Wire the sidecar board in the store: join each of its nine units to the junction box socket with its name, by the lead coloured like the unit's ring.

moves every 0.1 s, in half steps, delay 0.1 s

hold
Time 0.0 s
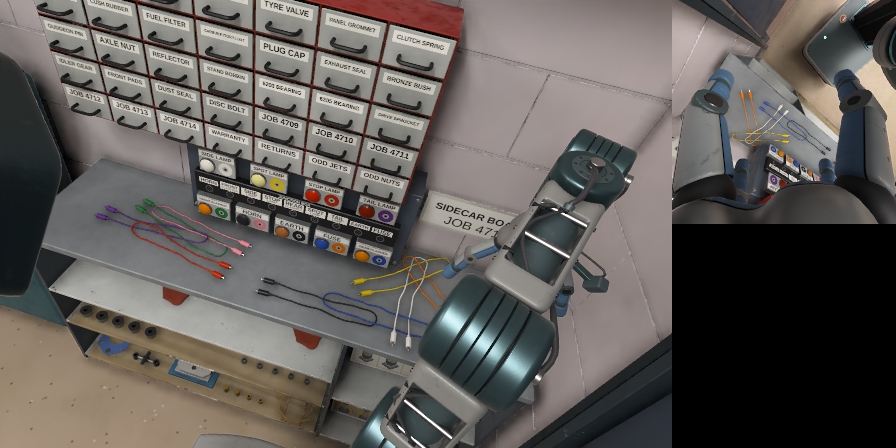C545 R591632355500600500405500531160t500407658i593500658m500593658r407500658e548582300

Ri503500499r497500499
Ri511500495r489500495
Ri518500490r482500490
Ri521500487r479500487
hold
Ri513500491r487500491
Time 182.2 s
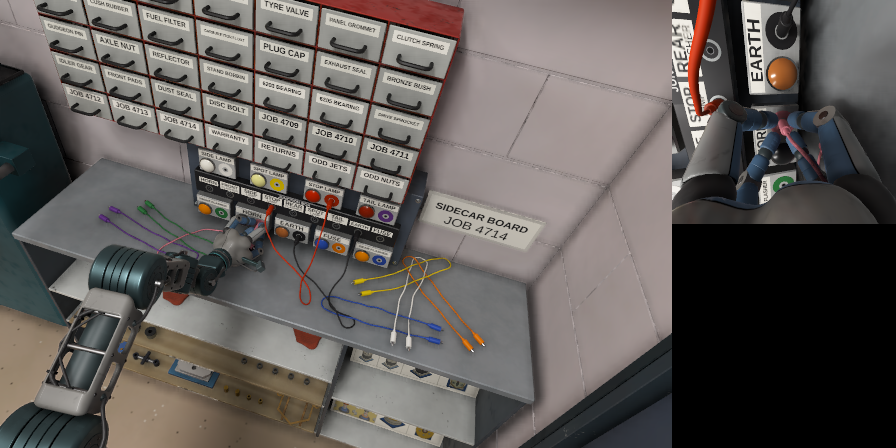C545 R474722460539521590431571514025t500475653i520500658m500519656r480500657e435652359

Rm500506502
hold
Rt500501501
hold
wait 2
R496498483
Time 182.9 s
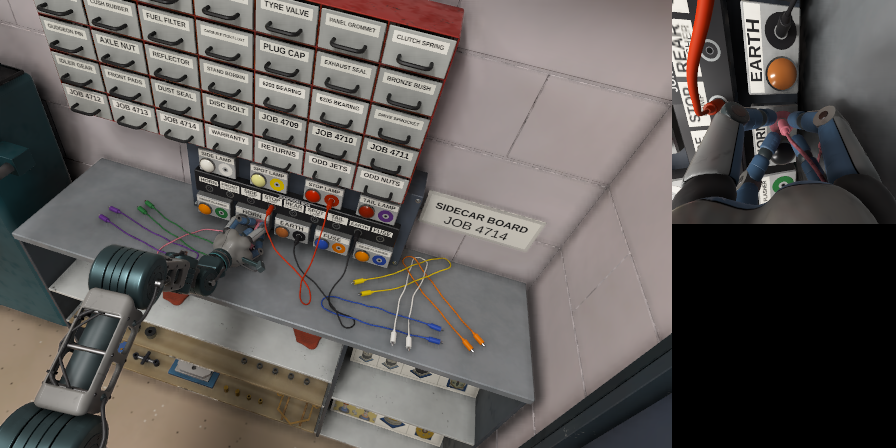C545 R474722460539521590431571514034t500474657i520500658m500527657r480500657e435652359

R491494463
R483486438
R476482417
R472478402
R471478398500502502500
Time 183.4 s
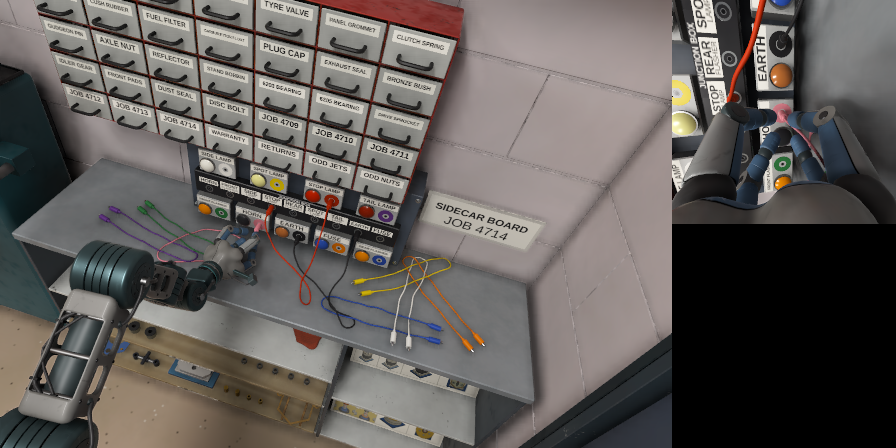C545 R469718442539521590431571514034t500474657i520500658m500527657r480500657e431642352

R472476402499508513500
R470472413498514527500
R476470438498524544500
R482472461497532556500
R483472473495536565500e469444425
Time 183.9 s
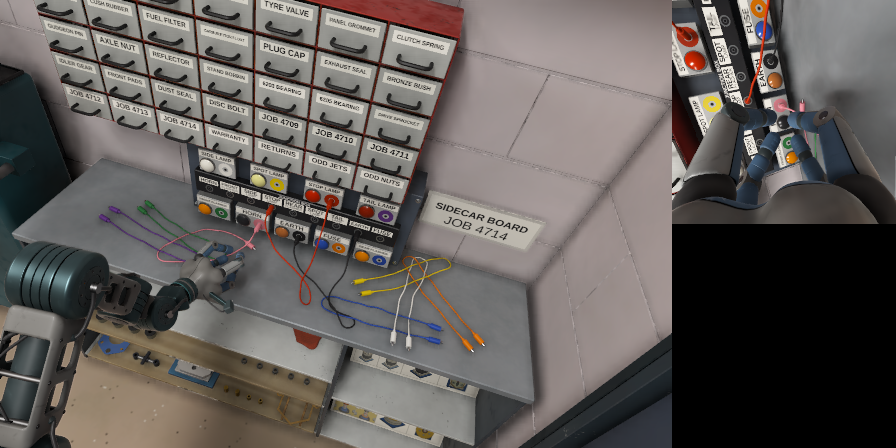C545 R463712422544532584418552523034t500474657i520500658m500527657r480500657e423630339

R485470473496536567500
R485468473495534565500
R486474475495534565500
R486476477495536565500
R486478479495538563500
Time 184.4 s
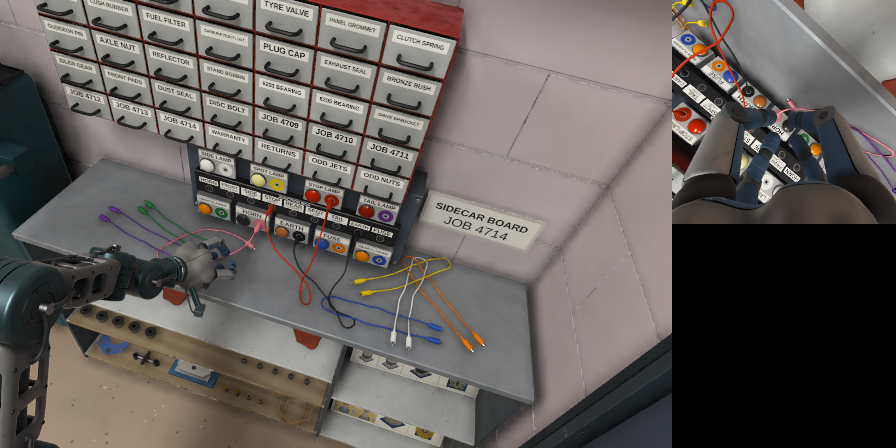C545 R459706415540561568414500550034t500474657i520500658m500527657r480500657e419617322

R486488485494542559500
R482500494493548553500
R479512505489554546500
R478522512485558541500
R479528515485562539500
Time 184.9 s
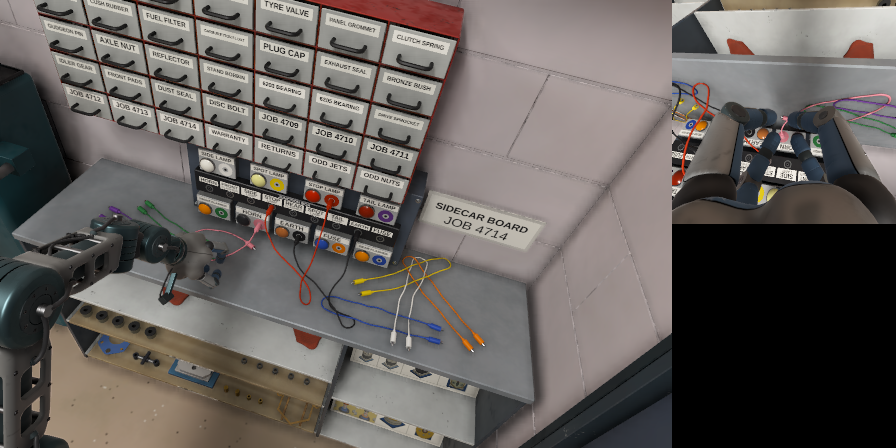C545 R454706412530583547452470583034t500474657i520500658m500527657r480500657e420615320

R480530517484562537500
R478530518484562535500
R479530515484562535500
R481530515486558534500
R485526514487552532500
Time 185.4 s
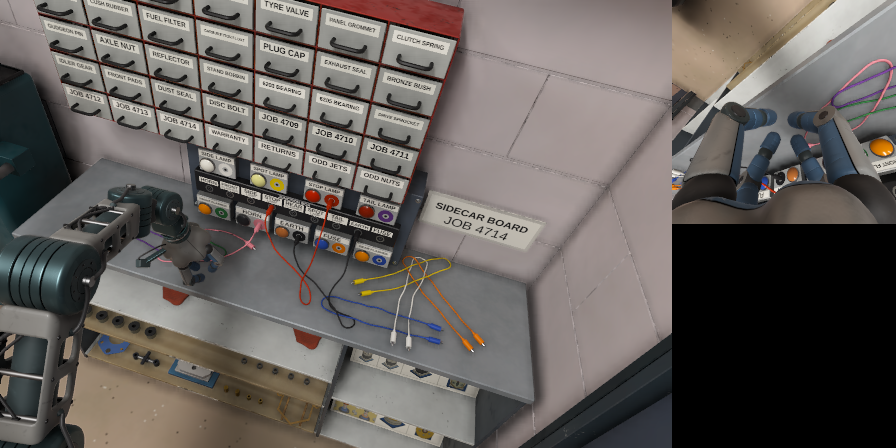C545 R447715416517597516521480596034t500474657i520500658m500527657r480500657e424626339

R488522509490542525500
R491516506492532518500
R493512506495522514500
R497508505497516511500
R499504502
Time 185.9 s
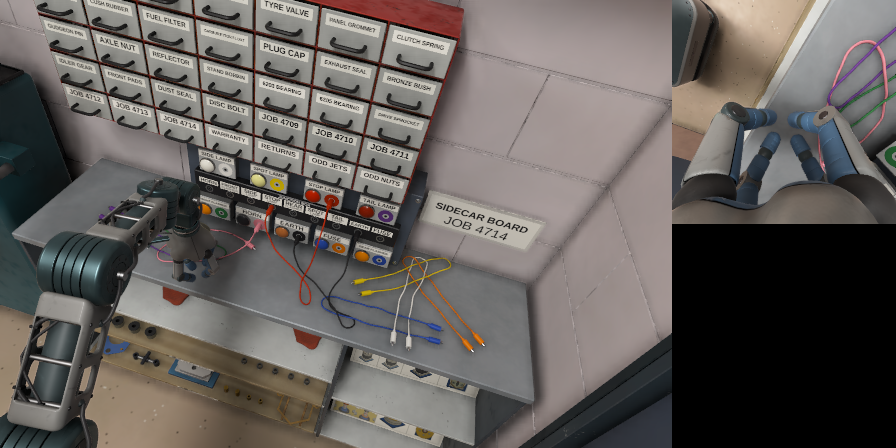C545 R444719417505600506548492587034t500474657i520500658m500527657r480500657e429631345

Re500504498
hold
hold
B501500500
B509500500
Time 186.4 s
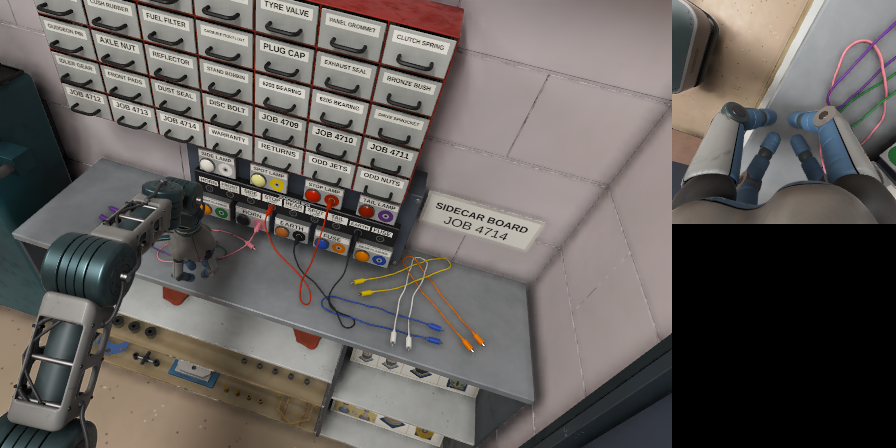C545 R444719418504600506550493586034t500474657i520500658m500527657r480500657e430632346

B521500501
B529500501
B526500500
hold
hold
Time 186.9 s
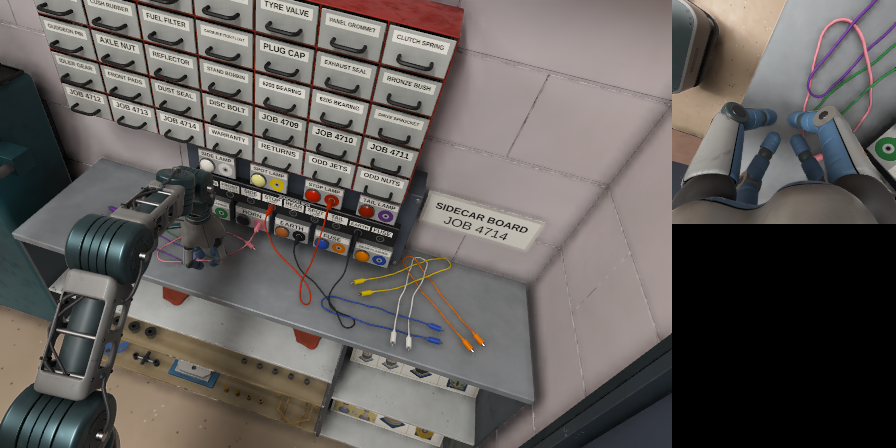C545 R447719429504600506550493586034t500474657i520500658m500527657r480500657e433632356

hold
hold
hold
hold
R503500512
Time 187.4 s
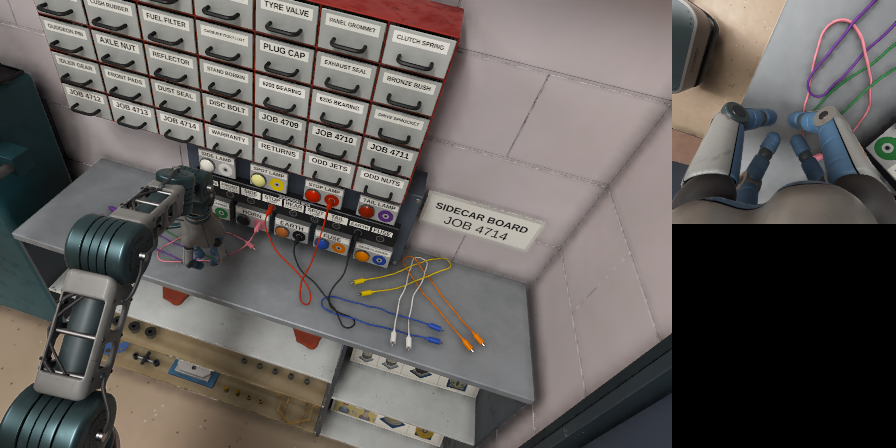C545 R447719428504600506550493586034t500474657i520500658m500527657r480500657e433632356

R508500523
R512500534
R514500540
R511500534
R505500521
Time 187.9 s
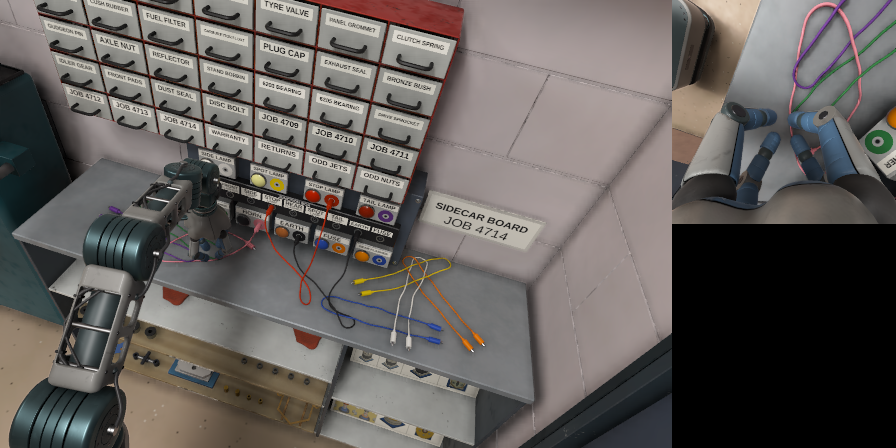C545 R450719436504600505550493586034t500474657i520500658m500527657r480500657e437638363

R502500510
R501500504
hold
hold
Rt500486500i508500499m500511500r491500499
Rt500476502m500515502r490500500
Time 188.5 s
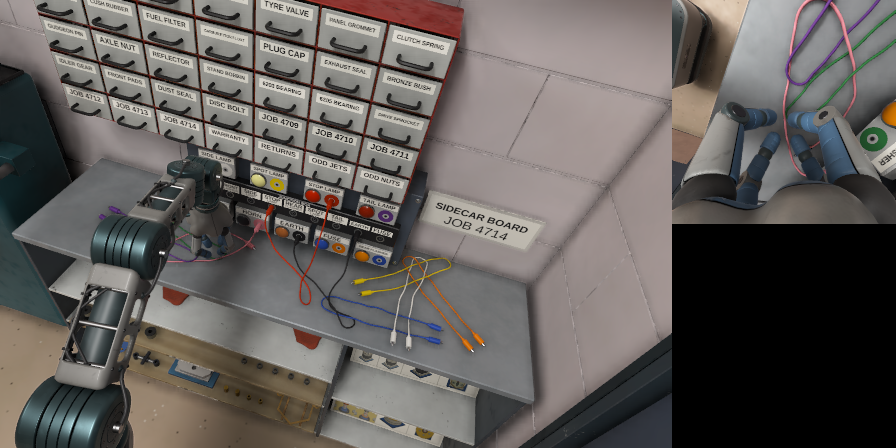C545 R450719438504600506550493586034t500474657i520500658m500527657r480500657e437639364

Rt500464505i520500505m500520504r480500505
Rt500464502i520500505m500520503r481500504
Rt500464497i520500504m500520502r480500504
Rt500464492i520500502m500520501r480500502
Rt500465488i520500501m500520499r480500501
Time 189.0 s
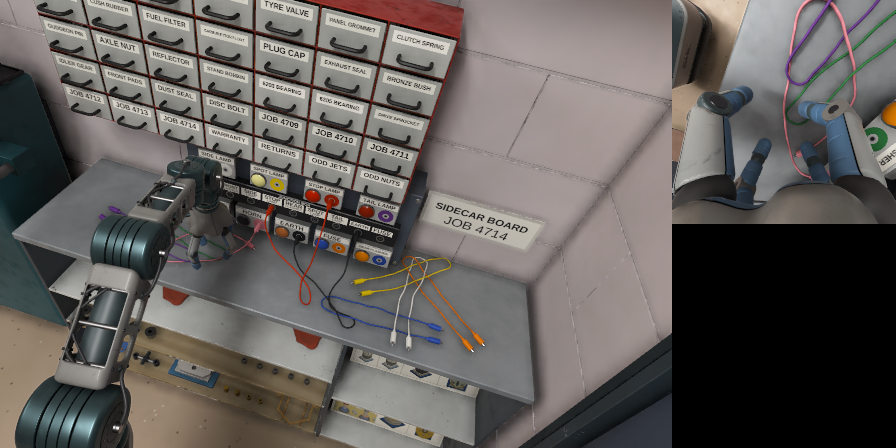C545 R450719438504600506550493586104t500428660i542500662m500551661r457500661e437639364

Rt500468485i521500500m500518499r480500500
Rt500474486i521500498m500514499r479500498
Rt500482488i521500497m500510499r479500497
Rt500488491i520500496m500508499r480500496
Rt500494495i520500495m500508499r480500495
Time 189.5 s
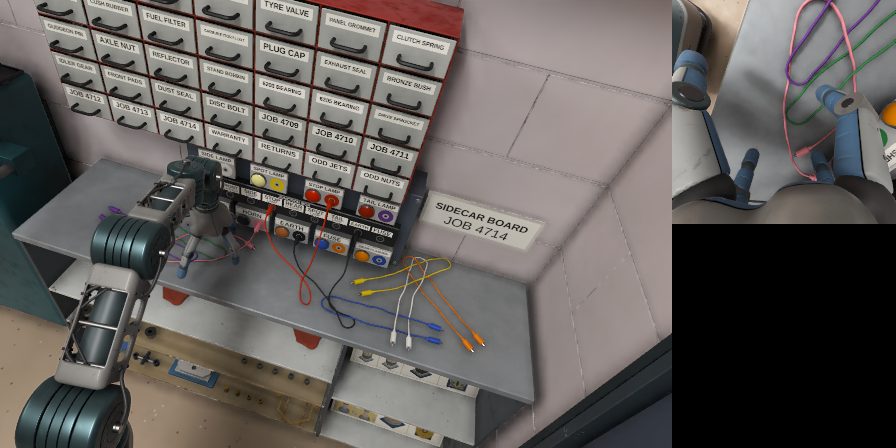C545 R450719438504600506550493586160t500381641i571500662m500575660r428500661e437639364

Ri512500497m500511498r489500498
Ri516500494m500506500r487500496
Ri519500491m500505499r481500491
Ri519500491m500505500r481500491
Ri519500490m500506499r481500490
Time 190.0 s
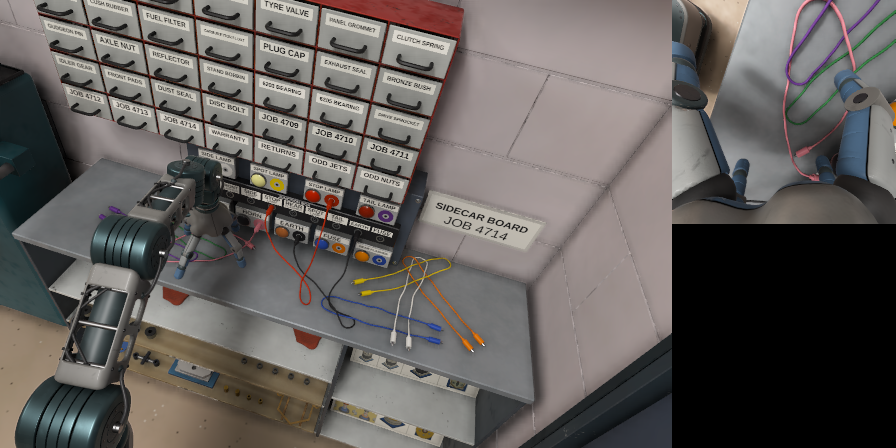C545 R450719438504600506550493586160t500375636i600500653m500586659r401500653e437639364

Ri516500489r484500490
Ri514500490m500504499r486500490
Ri512500491r488500491
Ri507500495
Ri505500496r494500496
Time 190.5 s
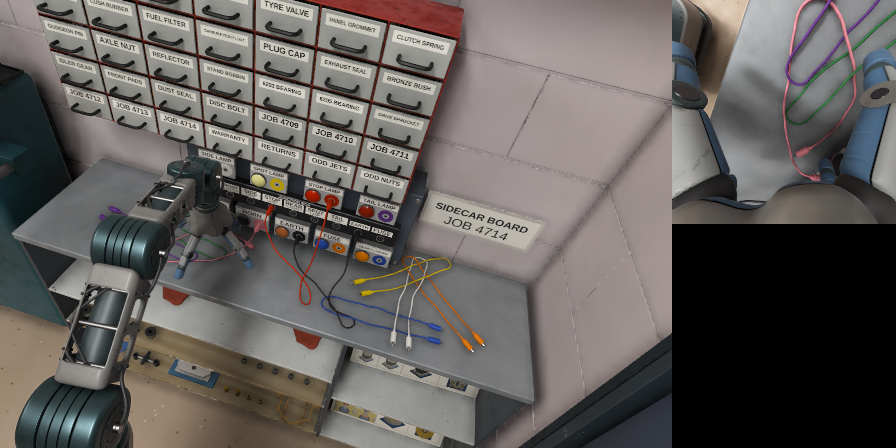C545 R450719438504600506550493586160t500375636i620500640m500593658r380500641e437639364

hold
hold
R503512505
R507526513r499500498
R508536517r498500498
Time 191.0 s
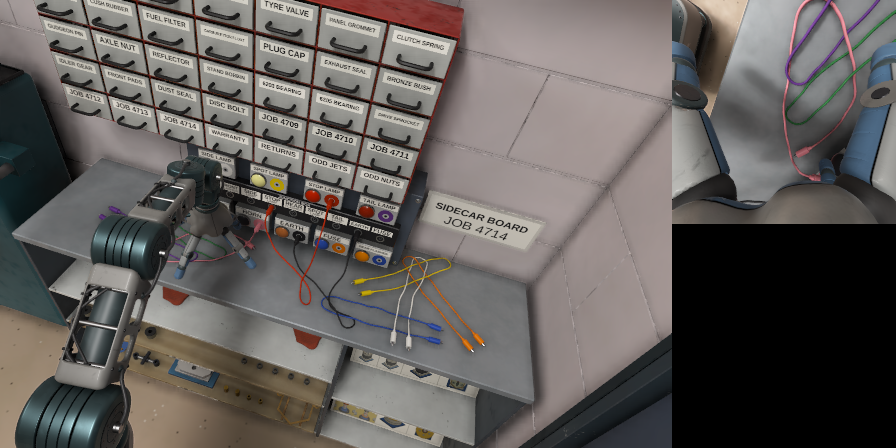C545 R450720438504600506550493586160t500375636i624500637m500594658r374500636e437639364

R506536517
R505530511
R504524507
R503520503
R500520502
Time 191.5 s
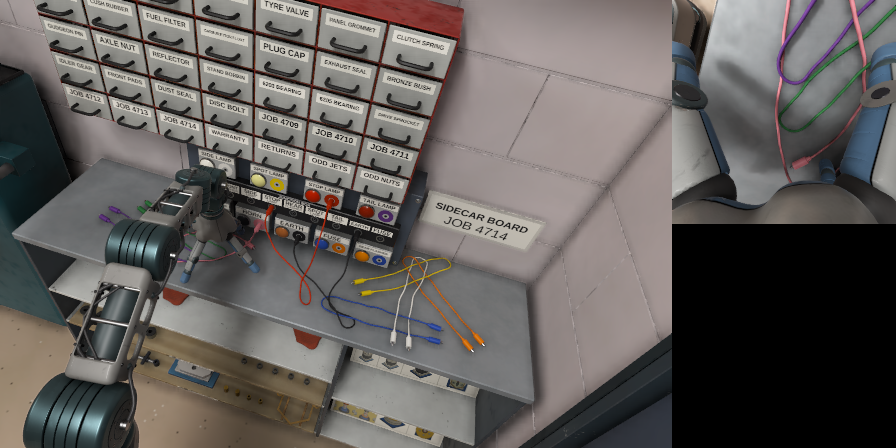C545 R452729441504600506550493586160t500375636i624500637m500594658r373500635e440646369

R498518499
R491514496
R484508492
R476502487
R471500484500500502500
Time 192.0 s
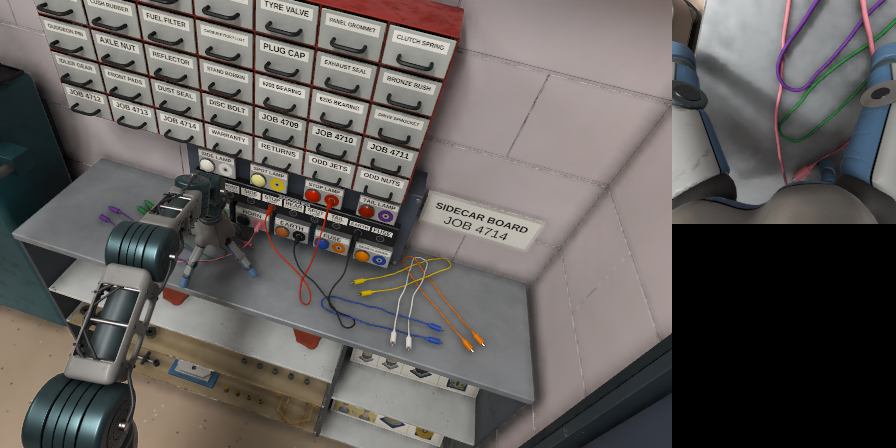C545 R450733441504600506550493586160t500375636i624500637m500594657r373500635e438646369

R471500484
R471500484
R471500484
R473500484
R476498485
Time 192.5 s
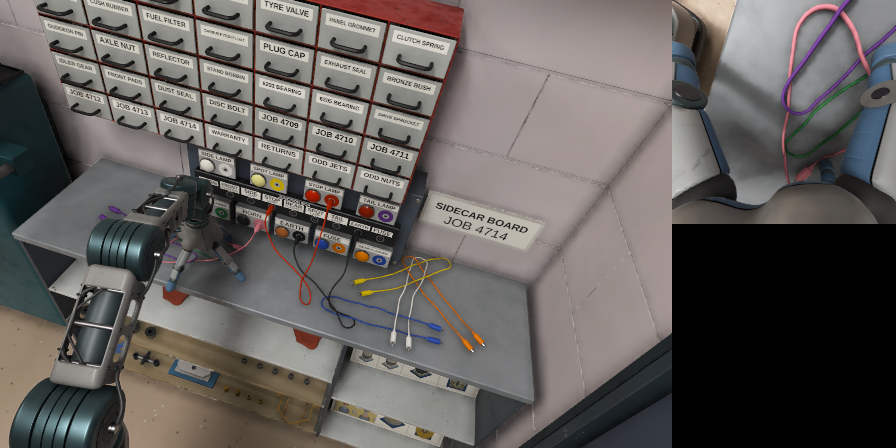C545 R442732437503600506550493586160t500375636i624500637m500594657r373500635e433642365

R486484495
R501466504
R512454514
R514452515e507502502
R512460514
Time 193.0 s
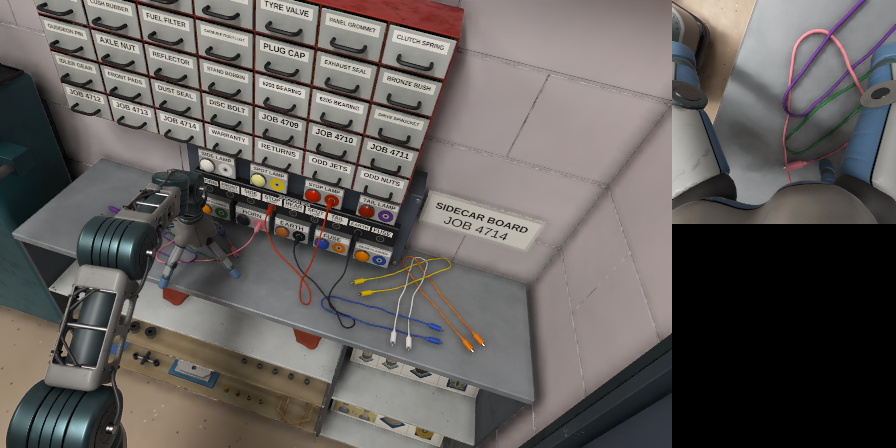C545 R441725437503600506550493586160t500375636i624500637m500594657r373500635e432640364

R508472508
R505486505
hold
hold
Rt500507506m500501498
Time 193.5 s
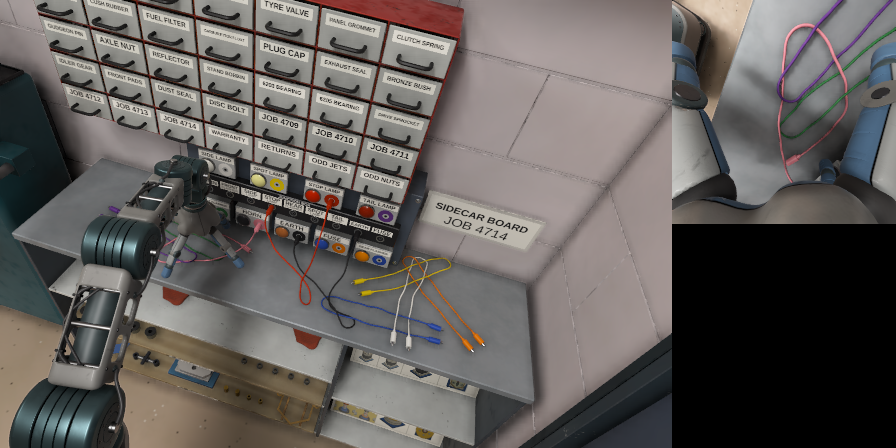C545 R442720438503600506550493586160t500375636i624500637m500594657r373500635e433640364

Rt500521516m500493502
Rt500529518m500480506
Rt500531516m500480506
Rt500535513m500479505
Rt500536508m500479503
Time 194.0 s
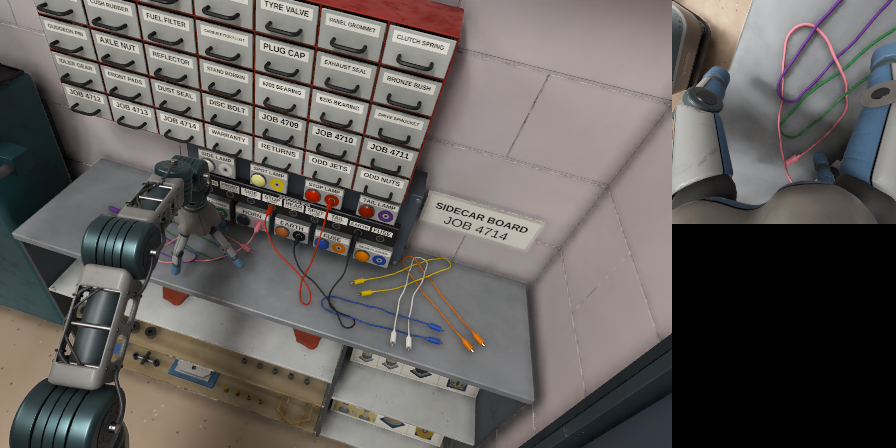C545 R442720438503600506550493586151t500407657i624500637m500577662r373500635e433640364

Rt500537505m500479502
Rt500537500m500479501
Rt500535496m500479500
Rt500526494m500480498
Rm500485498
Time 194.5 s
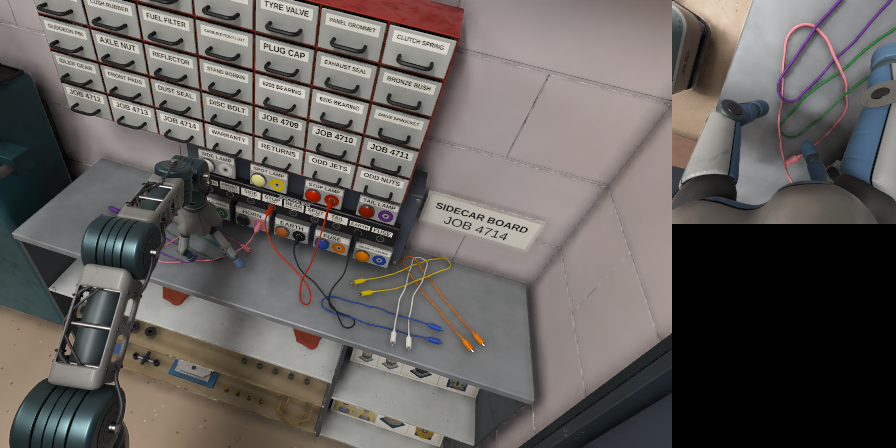C545 R442720438503600506550493586064t500464661i624500637m500547665r373500635e433640364

Rm500489497
Rt500507499i500500501m500480494r503500503
R507500504503498497500
R515502509505494497500t500505500r503500503
R519504512507492496500t500501500m500492497
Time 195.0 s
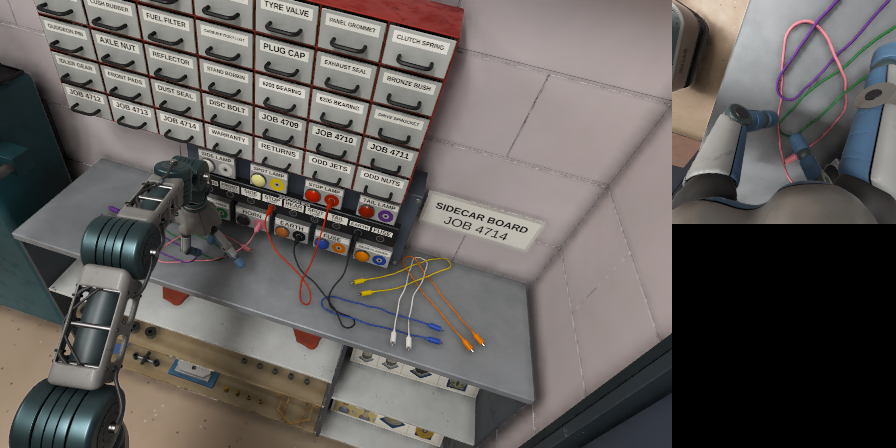C545 R443720439504600508549491587026t500478657i625500638m500523659r375500637e433640364

R524506515509492496500t500506497i497500502m500487494r503500503
R524506515509492496500t500503499i499500500m500495498r501500501
R524504515509490496500t500506497i497500503m500491496r503500503
R526506514511490495500t500507497i494500505m500490495r506500505
R526506514511492495500t500498502i502500499m500506503r499500499
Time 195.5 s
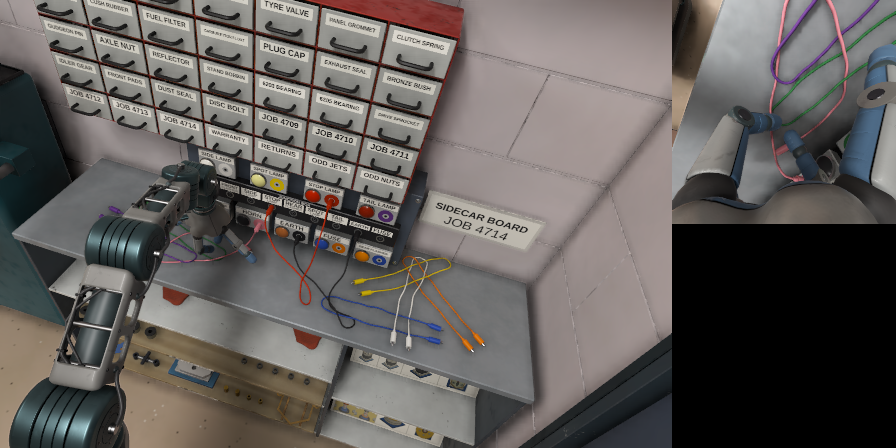C545 R450722443506598516541483589009t500484655i622500640m500512654r378500640e435639364

R524504515509492496500
R525506517509490496500
R527506516511490495500
R526506514511492495500
R524504515509492496500
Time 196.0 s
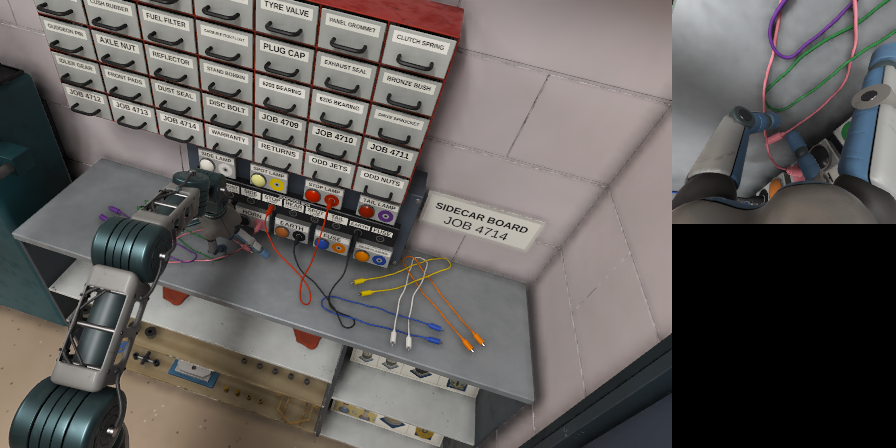C545 R456723448509596526532473590018t500481658i624500638m500518657r376500639e438639363

R524506515509492496500
R522510513507494496500
R513514509505496497500
R506518507
R503522505
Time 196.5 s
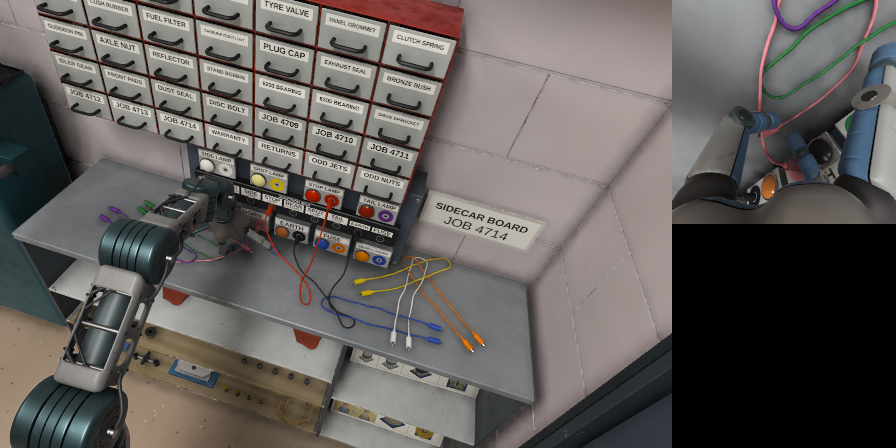C545 R462727451510594533527466590019t500481658i624500638m500519658r376500638e440641364

R505520503
R507516502
R510508500
R516504498
R519502495
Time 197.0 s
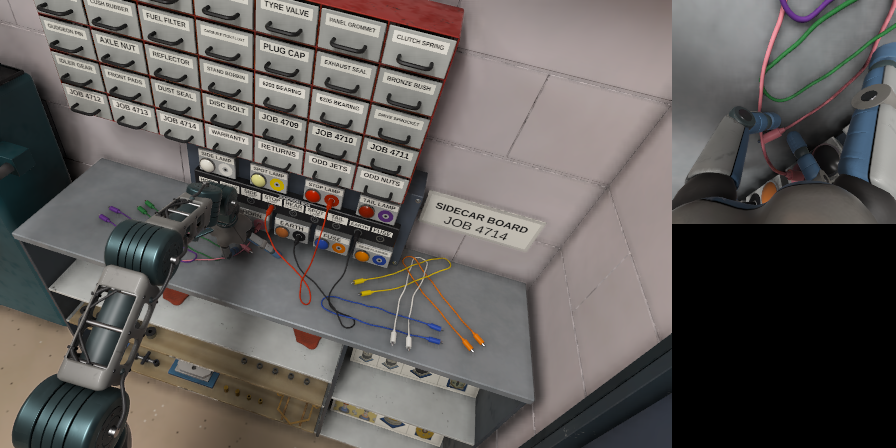C545 R463730452510594533526466590018t500481657i624500638m500519658r376500638e441642365

R519502495
R516502496
R514504497
R510504498
Rt500498501
